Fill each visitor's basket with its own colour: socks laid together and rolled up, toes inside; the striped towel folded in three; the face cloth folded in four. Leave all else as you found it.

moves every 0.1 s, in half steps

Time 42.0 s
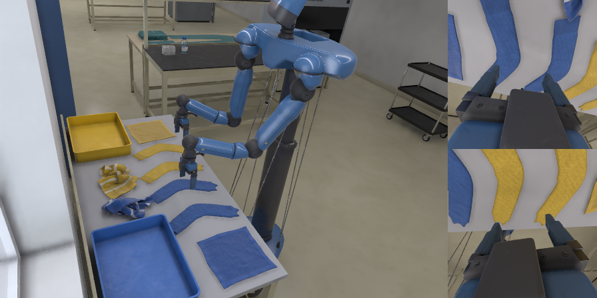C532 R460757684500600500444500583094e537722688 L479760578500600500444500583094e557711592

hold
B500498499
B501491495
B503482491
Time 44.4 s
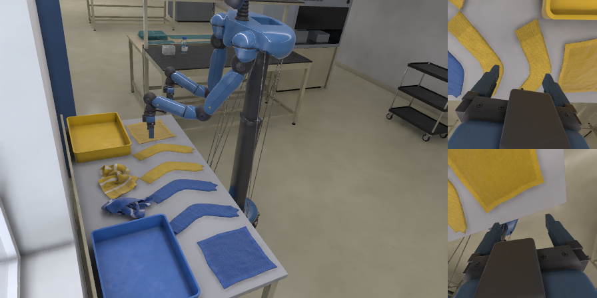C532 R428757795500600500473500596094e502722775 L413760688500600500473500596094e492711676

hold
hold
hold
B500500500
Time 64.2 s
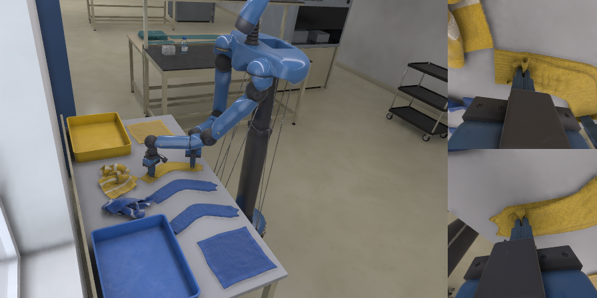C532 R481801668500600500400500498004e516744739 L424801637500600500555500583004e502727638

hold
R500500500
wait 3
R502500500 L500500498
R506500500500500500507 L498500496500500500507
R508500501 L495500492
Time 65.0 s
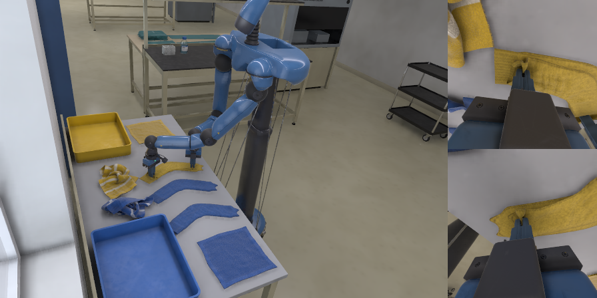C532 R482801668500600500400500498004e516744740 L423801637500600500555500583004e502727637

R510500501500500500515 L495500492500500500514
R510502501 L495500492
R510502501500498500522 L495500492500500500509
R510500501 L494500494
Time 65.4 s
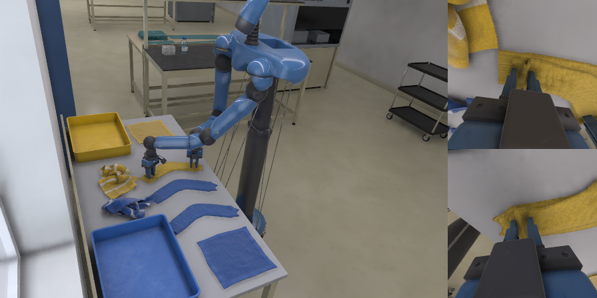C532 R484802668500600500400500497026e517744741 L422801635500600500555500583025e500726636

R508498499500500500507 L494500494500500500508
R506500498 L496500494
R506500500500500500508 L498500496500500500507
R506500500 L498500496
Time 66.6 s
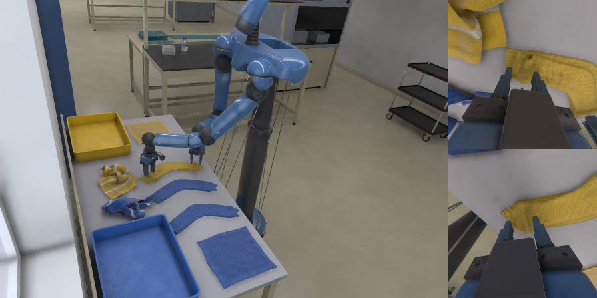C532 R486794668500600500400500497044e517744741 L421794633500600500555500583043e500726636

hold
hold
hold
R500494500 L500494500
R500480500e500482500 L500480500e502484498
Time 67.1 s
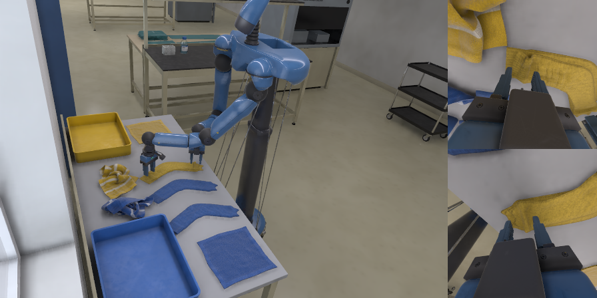C532 R486793668500600501400500497044e517744741 L421793633500600500555500583043e500726636

R500466500e500464502 L500466500e502466500
R502458500e500456502 L500458500e500458500
R502462500e500460502 L502462500e500460500
R500474500e500468500 L502472500e500470500
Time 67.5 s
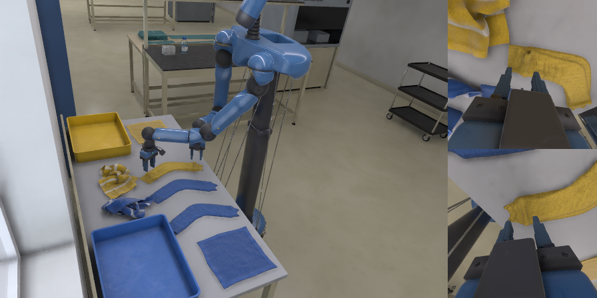C532 R486785668500600500400500497044e517736741 L421785633500600500555500583043e500717636

R500490500
R500498500
hold
hold
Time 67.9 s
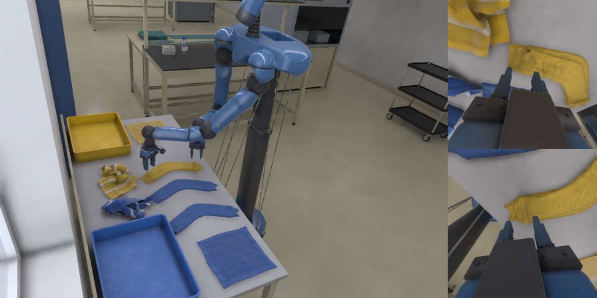C532 R486784668500600501400500497044e517735741 L421784633500600500555500583043e500716636

hold
R502502500 L502498496502508500503
R502506502 L507496490504514500507
R504510502500500502500 L511496485506520500500
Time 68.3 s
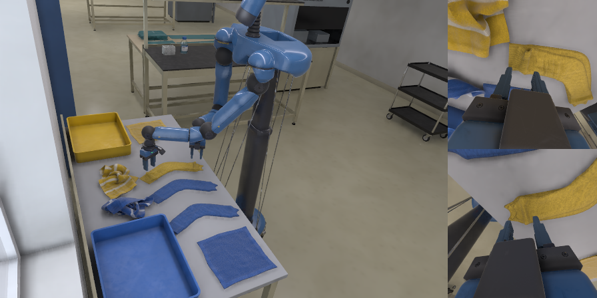C532 R486784668500600500400500497044e517735741 L421783632500600501559499580045e501716635

R506512502500500504497 L515496481506528500508
R506514502 L518496479506530500500
R504516504500500502500 L518494479506530500504
R504516504 L518494477506530500500
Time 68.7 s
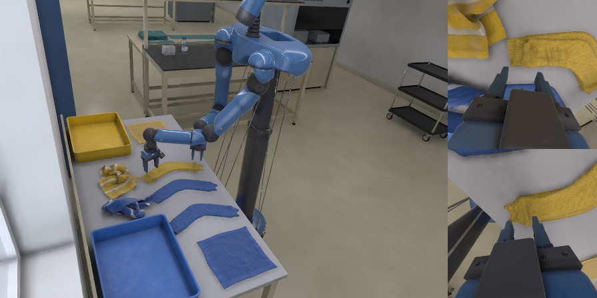C532 R487787669498600500400498497041e517734743 L425782628501600506576496565057e504718632

R504514502498500502500 L518496477506530500504
R504514502500500504500 L520498477508530501500
R504516502500502504497 L520496475508530501503
R504516500 L520496475506530500500
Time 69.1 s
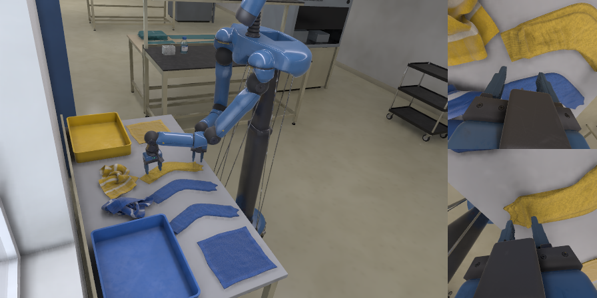C532 R488791669496600500400496498038e518734744 L429782622502599511589493546064e507720629

R504516500500500502500 L520498475506530500504
R504516502 L522498476506530500500
R502518502500500504500 L522498476506530500506
R502518500 L522498476506528500500
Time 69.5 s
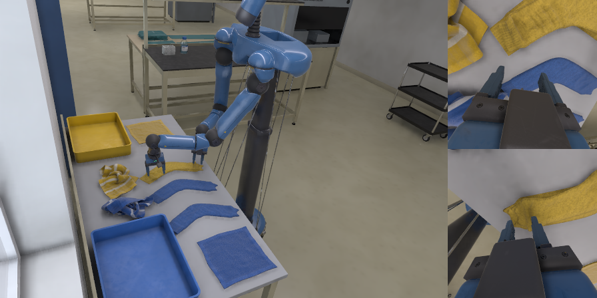C532 R488795669494600500400494498038e518734745 L434781617505599515597492524074e509721627

R502518500500500502497 L524498474508528503508
R502518500 L528500474508530503500
R502518500 L532500476510530503507
R502518500500500502500 L536498477510528503500
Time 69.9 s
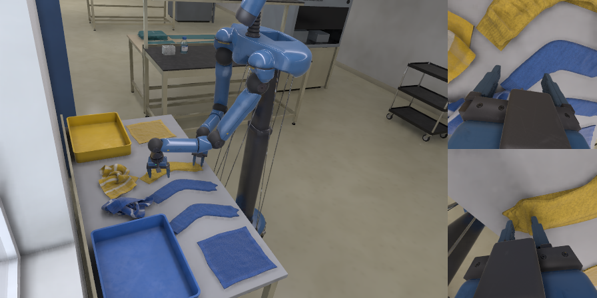C532 R489799669493600500400493498038e518734745 L440781611507598521600493501089e512722624

R502518500 L536498477508528505504
R502514500 L529500482506524502500
R502510500 L521500487506516500500
R500506500498500502497 L510500495504508500500
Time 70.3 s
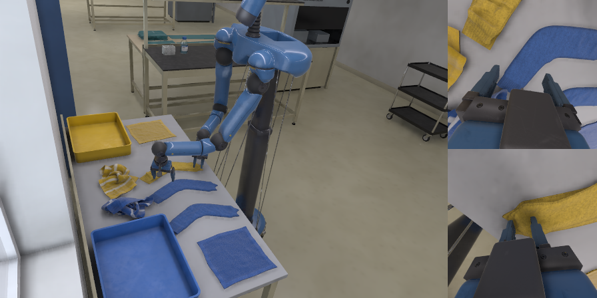C532 R489802669492600500400492498035e518734745 L446781607508597525599496483093e516724622

R500502500498500502496 L502500498
R500500502500500500500
R500500502500500500503
R500500500500500500500
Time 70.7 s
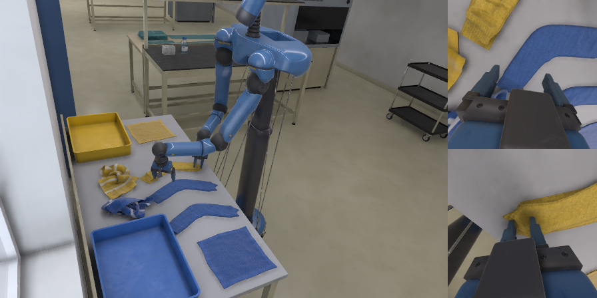C532 R489802669491600499400491498031e518734746 L447781607509596525598496482093e516724622

R500502500
hold
R500504500500500500490
R498504500500500500490
R496502500500500500490
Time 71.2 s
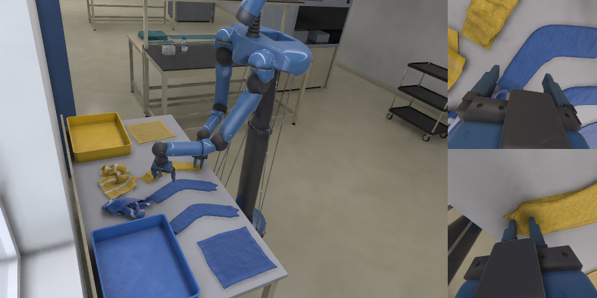C532 R489802669491600499400491498029e518734746 L447781607508596525598496482093e516724622

R494504500500500500490
R494502500500500500490
R494502502500500500490
R494502502500500500490
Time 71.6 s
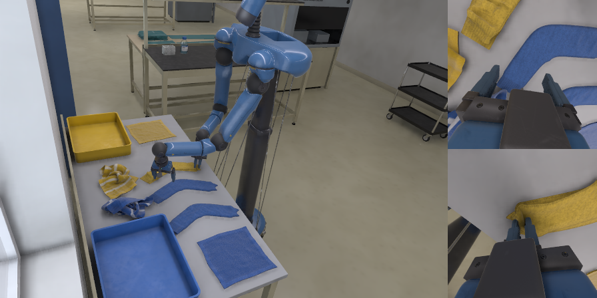C532 R488802669491600499400491498015e518734745 L447781607508596525598496482093e516724622

R496502502500500500497
R496502500500500500493
R494502500
R492502501500500500494
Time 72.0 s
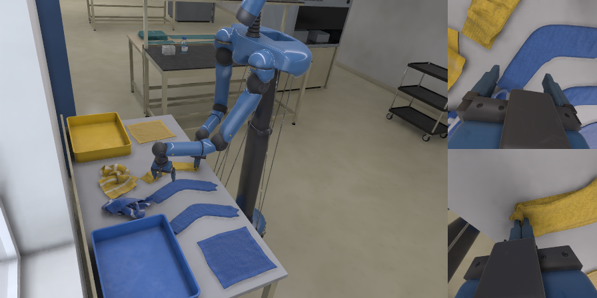C532 R487802669492600499400492498006e518734745 L447781607508596525598496482093e516724622

R494504502
R494504502
hold
R498502500500500500490
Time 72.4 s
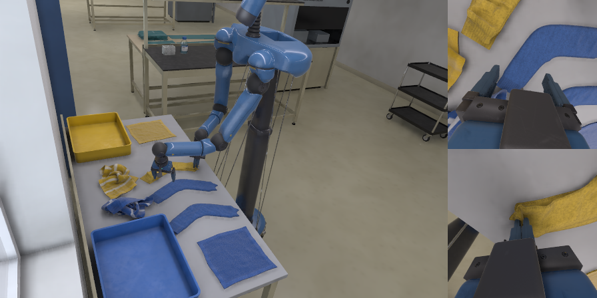C532 R486802669492600499400492498006e518734744 L447781607508596525598496482093e516724622

hold
hold
R498496500500500494500
R496486500501500486500
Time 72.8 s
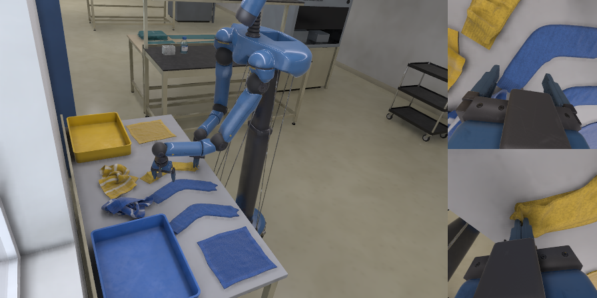C532 R486802669495600499400495498005e518734744 L447781607509596525598496482093e516724622

R494476500500500478500
R494470500500498472500
R494474500502498470500
R492480499502500468500
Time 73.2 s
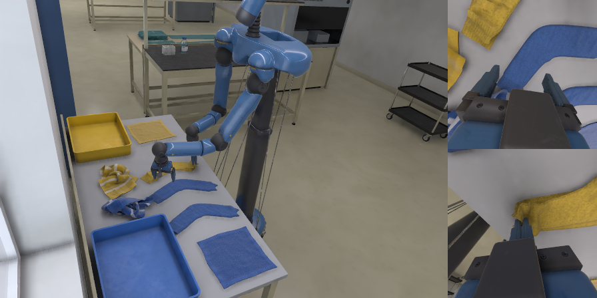C532 R484797669513599500401513498005e516735739 L446781607509596525598496482093e516724622

R492488501500500468500
R492494499500500470500
R490496499502500470500
R490494499502500468500
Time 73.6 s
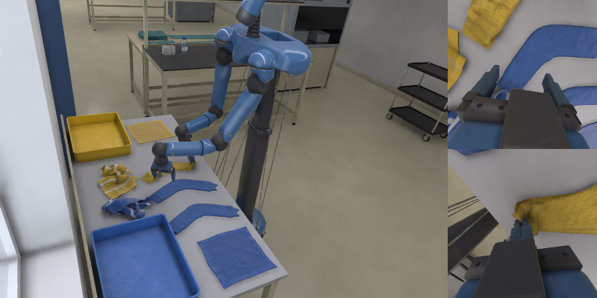C532 R482795669539592501408539498005e511734732 L446781607508596525598496482093e516724622

R490494501500500468500
R488494501500500470500
R488496499500500470500
R490496499500500470500
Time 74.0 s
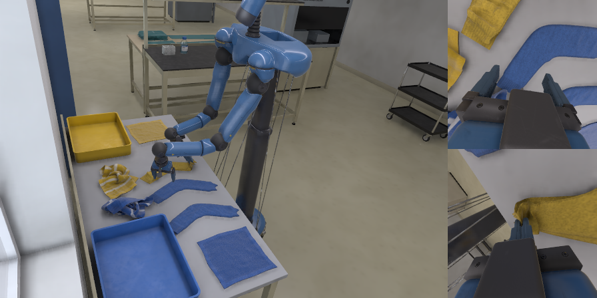C532 R479794669559581501420559498004e502733725 L446781607509596525598496482093e516724622

R490500499500500470500
R490506499500500470500
R490512499502500470500
R490516501502500470500
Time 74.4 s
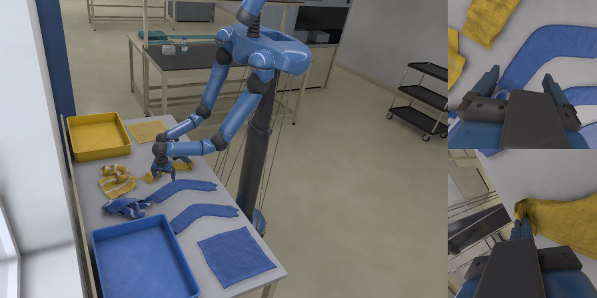C532 R478795669574567501433575498004e491729717 L446781607508596525598496482093e516724622

R492516501500500476500
R494512500499500484500
R498506500501500492500
hold
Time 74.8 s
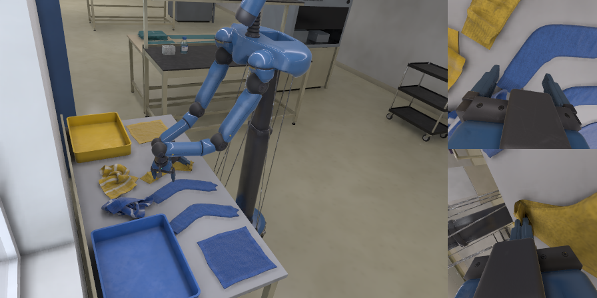C532 R476798669583556501444583499004e481724711 L446781607509596525598496482093e516724622

hold
hold
hold
R496496500500500498500
